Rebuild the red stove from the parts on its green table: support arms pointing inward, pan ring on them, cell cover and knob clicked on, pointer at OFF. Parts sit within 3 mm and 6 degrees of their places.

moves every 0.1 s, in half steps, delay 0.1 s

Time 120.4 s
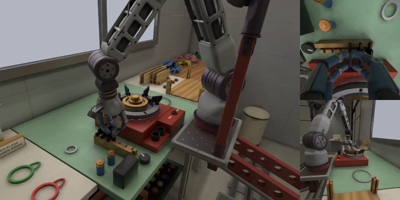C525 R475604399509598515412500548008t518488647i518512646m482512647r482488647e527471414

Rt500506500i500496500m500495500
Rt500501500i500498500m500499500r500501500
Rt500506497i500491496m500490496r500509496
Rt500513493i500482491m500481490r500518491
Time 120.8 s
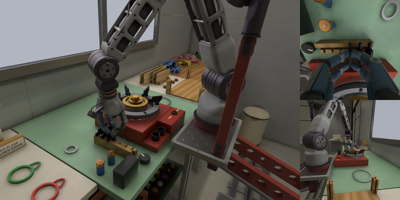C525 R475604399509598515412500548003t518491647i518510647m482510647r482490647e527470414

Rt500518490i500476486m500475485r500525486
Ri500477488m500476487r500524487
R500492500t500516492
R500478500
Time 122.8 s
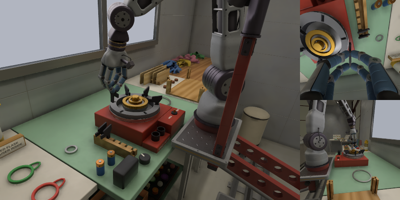C525 R468571424485599509443499418000t518493646i518509646m482508646r482492646e556458431

R487504556500438500500
R487508554502438499500
R489518547502442499500
R492528536500452500500
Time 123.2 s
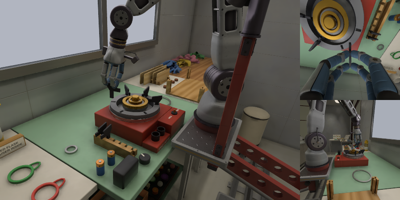C525 R466573435483599501485498401000t518493646i518509646m482508646r482492646e555458435

R494528521500468500500
R498514509500484500500
hold
hold
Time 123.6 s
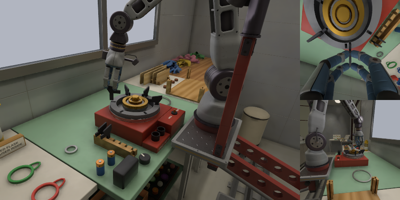C525 R465577438483599498500498400000t518493646i518509646m482508646r482492646e552459436

hold
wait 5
R502502508502498499500
R506504515502496499500
R506506515
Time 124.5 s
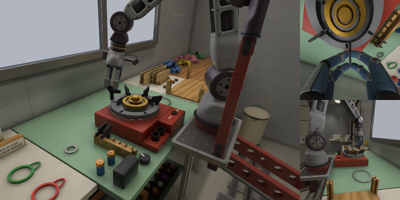C525 R465577439483599499501499400000t518493646i518509646m482508646r482492646e552459436

R505506511500496500500
R504508507
R501510504
R500514500
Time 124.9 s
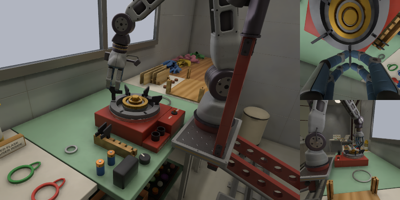C525 R466579441483599498503499400000t518493646i518509646m482508646r482492646e551459437

R500516500
R500510500
hold
hold
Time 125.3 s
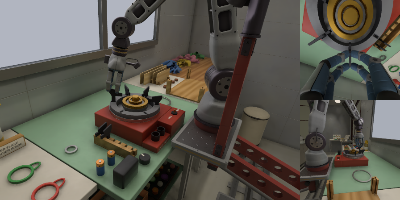C525 R466581441483599498503499400000t518493646i518509646m482508646r482492646e550459437

R500510500
R500520500
R500522500
R500518500
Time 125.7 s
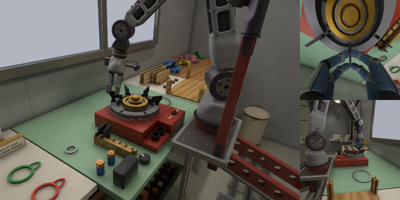C525 R467585441483599498503499400000t518493646i518509646m482508646r482492646e548460437

R500510500
R500504500
R500500500
hold
Rt500511494i500482491m500482491r500518491
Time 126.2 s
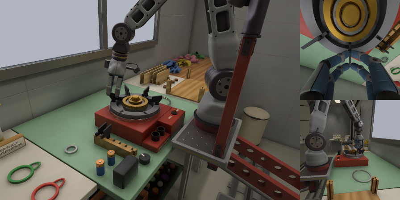C525 R466586441483599498503499400000t518493646i518509646m482508646r482492646e547460437

Rt500504498i500494497m500494497r500506497
R500498500t500499500i500501500m500501500r500499500
hold
hold
Rt500499500i500501500m500500499r500499500
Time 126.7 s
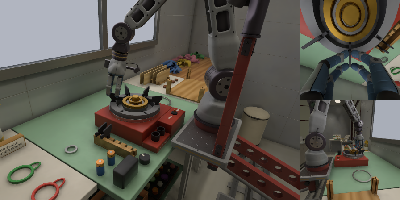C525 R466586441483599498503499400005t518490647i518511646m482510646r482489647e547460437

Rt500498500i500501500m500501500
Rr500499500
R500496500m500501500
R500478500500502500500
R500458500500508500500t500499500m500501500
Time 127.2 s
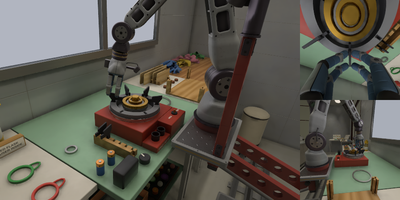C525 R466585441483599498503499400007t518489647i518512646m482511646r482489647e547460437

R501448498500528500500m500501500r500499500
R500448494500550500500
R501448489500560500500m500501500
R503454482500562500500
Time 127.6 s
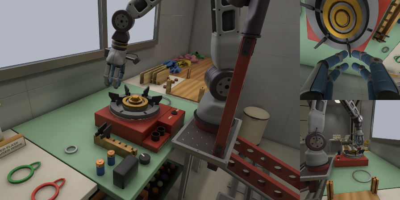C525 R467573440484599504471499404008t518488647i518512646m482512646r482488647e556458435

R506468469500562500500
R509486458500560500500
R509506454500560500500
R509522454500562500500
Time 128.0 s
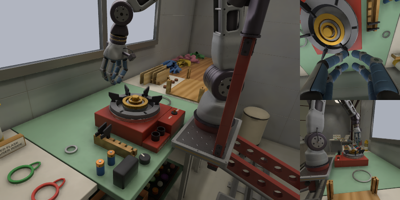C525 R468569432487599511432499427008t518488647i518512646m482512646r482488647e557458433

R508532456500562500500
R507534460500562500500
R506538463498562501500
R506540463498560501500
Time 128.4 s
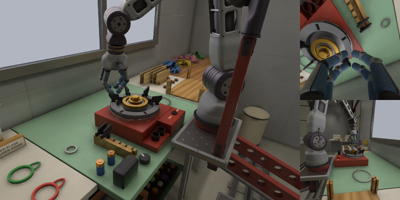C525 R470575424493598516408500460008t518488647i518512646m482512646r482488647e552459430

R506540465500560500500
R506540465500562500500
R505542467498562501500
R506542469498560501500
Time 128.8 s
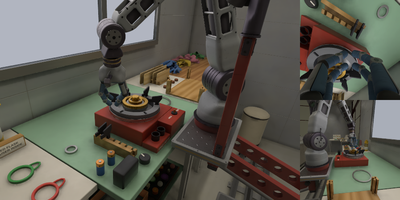C525 R472584416501598517400500505008t518488647i518512646m482512646r482488647e543462426

R506542469500560500500
R506540469500556500500
R503526482500536500500
hold
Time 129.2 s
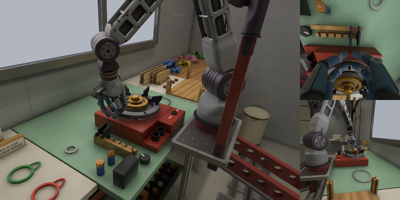C525 R473593410508598516412500547008t518488647i518512646m482512646r482488647e533466421

hold
R500498500
hold
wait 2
R488512481498502501500
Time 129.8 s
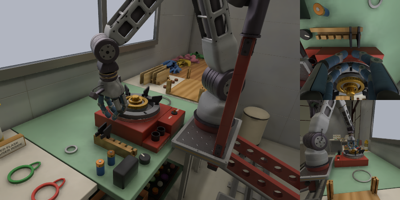C525 R473593410508598516412500548008t518488647i518512646m482512646r482488647e533466421

R475524464
R475534464499502498500
R483538476
R492538488
